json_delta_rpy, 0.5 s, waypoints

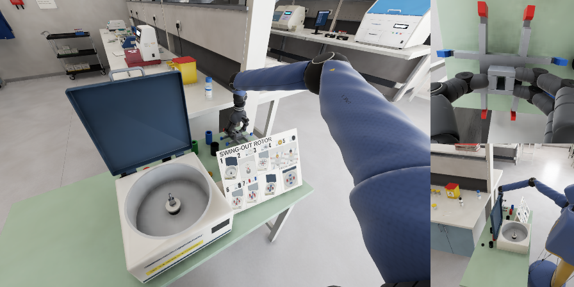R 987 -326 65, 0 -1 -100, -36 93 -1, 34, tips 0 -31 159, 15 26 160, -15 26 160. Base. Head -11 40. Camera 143 -22 738, 75 -14 -65, -19 -98 0

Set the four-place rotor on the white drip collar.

{"arm": {"position": {"x": 7.6, "y": 8.0, "z": 116.0}, "rotation": {"roll": 3.0, "pitch": -0.5, "yaw": 5.7}, "grip": 0.13, "thumb": {"thumb_x": 0.0, "thumb_y": 15.3, "thumb_z": -6.6}, "index": {"index_x": 0.0, "index_y": -12.0, "index_z": -5.1}, "middle": {"middle_x": 0.0, "middle_y": -12.1, "middle_z": -5.1}}, "base": {"forward": 0.1, "left": 0.0, "turn_left": 0.0}, "head": {"pan": 0.1, "tilt": 0.0}}
